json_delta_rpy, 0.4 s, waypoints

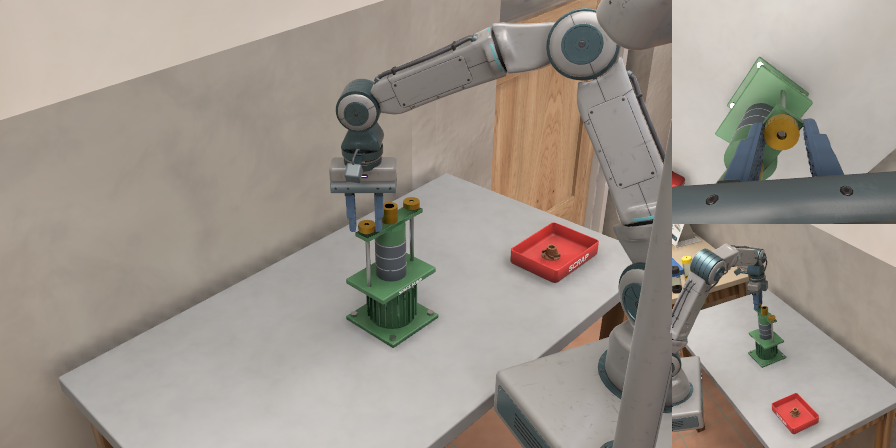R 444 328 1024, 0 0 -100, 43 90 0, 34. Camera -646 733 1719, 82 -26 -51, -34 -94 -6

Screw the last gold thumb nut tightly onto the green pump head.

{"arm": {"position": {"x": -0.1, "y": -0.5, "z": 0.1}, "rotation": {"roll": 0.2, "pitch": 0.0, "yaw": 11.8}, "grip": 0.00}}
